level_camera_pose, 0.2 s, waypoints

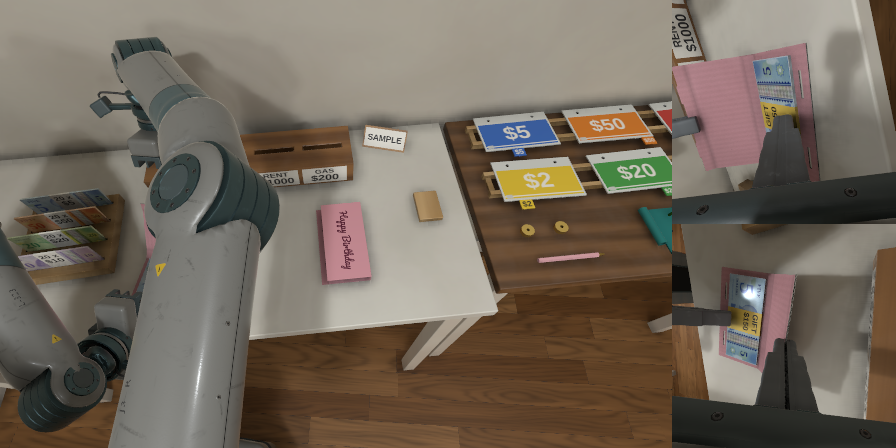R -305 600 386, -4 92 -39, 11 39 91, 1. L -321 665 243, 8 66 75, -7 75 -66, 0. Base. Camera 1487, -2 87 50, 100 2 0
R424650346496592461511539591001 L420666311508566575493575434000 B500500500

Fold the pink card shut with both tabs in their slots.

R424653349498598478511522597001 L420667311508567574492574433001
